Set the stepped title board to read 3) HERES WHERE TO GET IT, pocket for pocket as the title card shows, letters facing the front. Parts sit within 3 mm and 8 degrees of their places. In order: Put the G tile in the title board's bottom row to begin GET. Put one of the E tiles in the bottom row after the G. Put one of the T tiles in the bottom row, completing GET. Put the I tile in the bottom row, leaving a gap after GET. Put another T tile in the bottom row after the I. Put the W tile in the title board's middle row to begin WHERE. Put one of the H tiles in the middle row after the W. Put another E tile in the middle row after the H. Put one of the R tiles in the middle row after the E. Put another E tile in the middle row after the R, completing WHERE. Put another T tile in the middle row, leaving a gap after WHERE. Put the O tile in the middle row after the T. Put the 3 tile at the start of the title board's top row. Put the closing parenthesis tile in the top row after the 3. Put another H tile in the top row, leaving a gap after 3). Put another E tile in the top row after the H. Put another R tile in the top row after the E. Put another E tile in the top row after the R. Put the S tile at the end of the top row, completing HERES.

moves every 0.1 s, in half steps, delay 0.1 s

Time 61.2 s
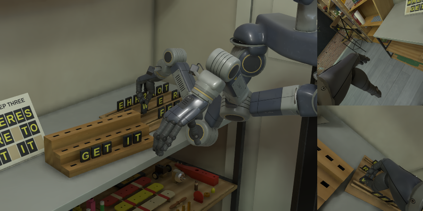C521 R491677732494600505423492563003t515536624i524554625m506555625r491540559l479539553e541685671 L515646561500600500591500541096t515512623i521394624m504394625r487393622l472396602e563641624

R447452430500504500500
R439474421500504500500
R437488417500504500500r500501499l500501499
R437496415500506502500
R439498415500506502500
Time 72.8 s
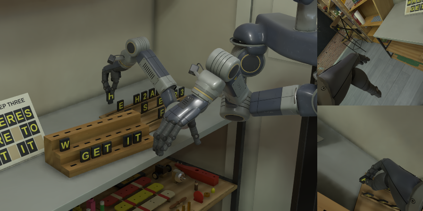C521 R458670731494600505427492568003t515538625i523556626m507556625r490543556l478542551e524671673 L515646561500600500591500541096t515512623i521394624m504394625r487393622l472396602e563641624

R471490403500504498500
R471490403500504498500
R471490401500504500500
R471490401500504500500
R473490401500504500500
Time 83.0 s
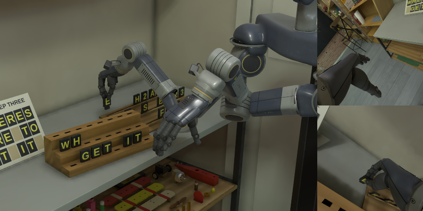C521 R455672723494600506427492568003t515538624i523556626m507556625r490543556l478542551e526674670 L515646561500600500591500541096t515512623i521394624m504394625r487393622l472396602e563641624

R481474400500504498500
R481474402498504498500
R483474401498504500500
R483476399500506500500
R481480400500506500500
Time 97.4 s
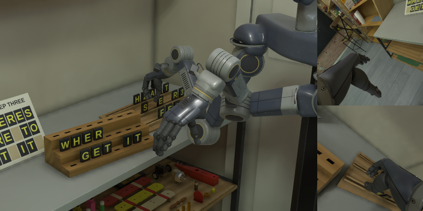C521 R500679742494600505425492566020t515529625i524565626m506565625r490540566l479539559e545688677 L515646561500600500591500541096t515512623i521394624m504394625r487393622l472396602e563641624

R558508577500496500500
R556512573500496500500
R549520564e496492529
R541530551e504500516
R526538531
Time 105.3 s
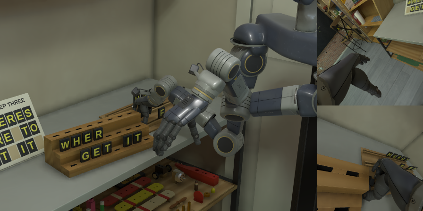C521 R486701730479598504460488591029t516516607i516578608m506544574r490540566l479539560e567694672 L515646561500600500591500541096t515512623i521394624m504394625r487393622l472396602e563641624

hold
R502512500
R502524500500500502500
R504526499
R504524498
R502514498
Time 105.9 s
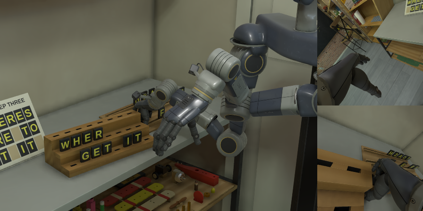C521 R486706730479598504460487591029t516516607i516578608m506544574r490540566l479539560e571695673 L515646561500600500591500541096t515512623i521394624m504394625r487393622l472396602e563641624

hold
hold
hold
hold
Rt501504499i501495500
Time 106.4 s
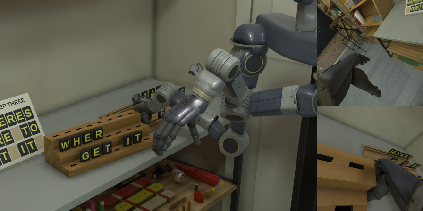C521 R485708730479598504460487591029t516516607i516578608m506544574r490540566l479539560e572695673 L515646561500600500591500541096t515512623i521394624m504394625r487393622l472396602e563641624

hold
Rt501506499i501495500
Rt500504500i500495500
Ri500495500
Ri500495500
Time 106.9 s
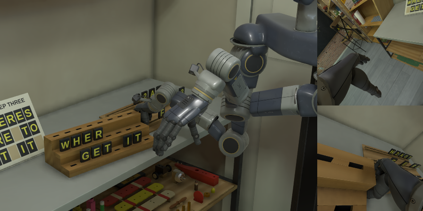C521 R486708730479598504460487591021t517522606i517572608m506544574r490540566l479539560e572695673 L515646561500600500591500541096t515512623i521394624m504394625r487393622l472396602e563641624

Rt500498500i500499499l500500499
Rt500501499i500497498m500500497r500500497l500500497
Rl501500497
Rt501505499i501496499m500500497r500500497
Rm500500497r500500497l501501498
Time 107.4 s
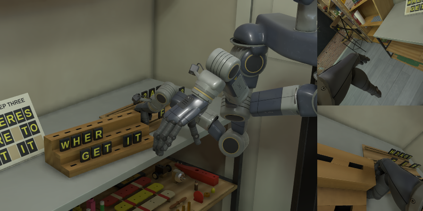C521 R486708730479598504460487591020t516522606i517569607m506544572r490540564l478539558e572695673 L515646561500600500591500541096t515512623i521394624m504394625r487393622l472396602e563641624

Rm500500497r500500497l500500498
Rt500503499i500496499m500500497r500500497l500500498
Rm500500497r500500497l500500498
hold
Rm500500497r500501498l500501498
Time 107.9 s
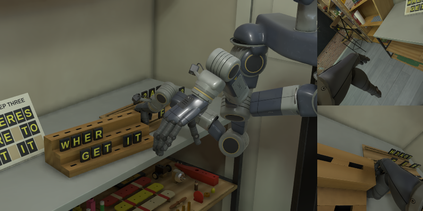C521 R486708730479598504460487591018t517523606i517570608m506544567r490540560l479540554e572695673 L515646561500600500591500541096t515512623i521394624m504394625r487393622l472396602e563641624

hold
R504496499
R504490501i501495499m500501499r499501499l500501499
R506484503
R506478503
R506474503
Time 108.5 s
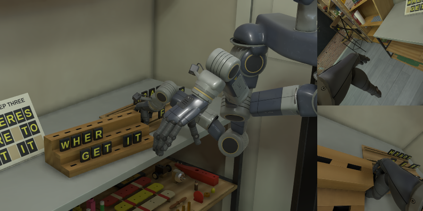C521 R486706730479598504460487591019t517523606i517570608m506544564r490542558l478541552e571695673 L515646561500600500591500541096t515512623i521394624m504394625r487393622l472396602e563641624

R504466501
R502454500500498500500
R496440501498494502500
R484432504494490503500
R461432511492488503500
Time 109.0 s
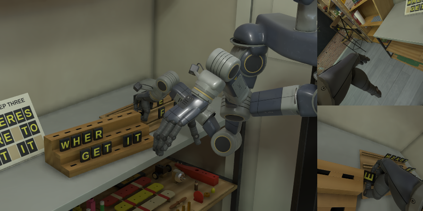C521 R486695731478597503458488590019t517523606i517570608m506545564r490542558l478541552e563694672 L515646561500600500591500541096t515512623i521394624m504394625r487393622l472396602e563641624

R438442516491486505500
R420462518491486505500
R414484519490486503500
R412506519492486503500
R420528518493488505500
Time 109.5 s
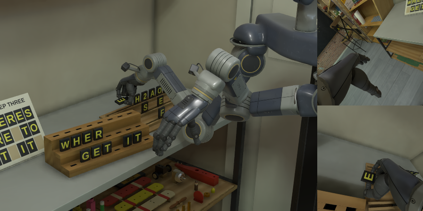C521 R468683735475596491447494584019t517523606i517570608m506545564r490542558l478541552e538683674 L515646561500600500591500541096t515512623i521394624m504394625r487393622l472396602e563641624

R435552514491488505500
R453570512491488505500
R475576507493490505500
R492570501495492505500
R502558498
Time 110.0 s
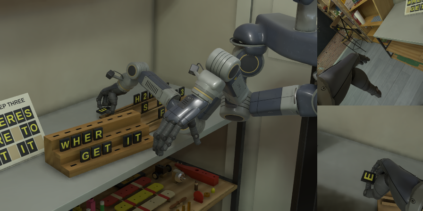C521 R451697739474594480437499578019t517523606i517570608m506545564r490542558l478541552e533680679 L515646561500600500591500541096t515512623i521394624m504394625r487393622l472396602e563641624

R504540499
R504518499500500500500
hold
hold
hold
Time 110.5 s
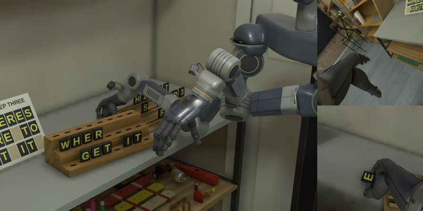C521 R451707739474594478435500576019t517523606i517570608m506545564r490542558l478541552e536682679 L515646561500600500591500541096t515512623i521394624m504394625r487393622l472396602e563641624

R502502500
R502506500
R504508499
R504508498
R502508498
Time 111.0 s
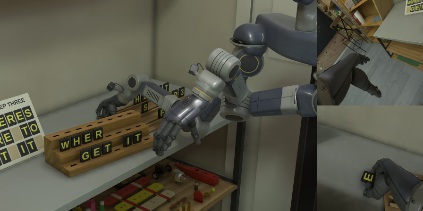C521 R451708739474594478435500576019t517523606i517570608m506545564r490542558l478541552e536682679 L515646561500600500591500541096t515512623i521394624m504394625r487393622l472396602e563641624

R502510498
R502508500
R502506500
R502504500
R504504499
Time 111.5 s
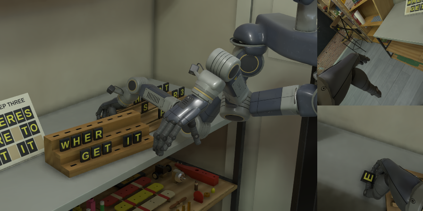C521 R451711739474594478435500576019t517523606i517570608m506545564r490542558l478541552e537683679 L515646561500600500591500541096t515512623i521394624m504394625r487393622l472396602e563641624

hold
hold
R502500500
R502498500t500501500i500498499
R502496500t500499500i500501500
R502494498t500498500i500502500
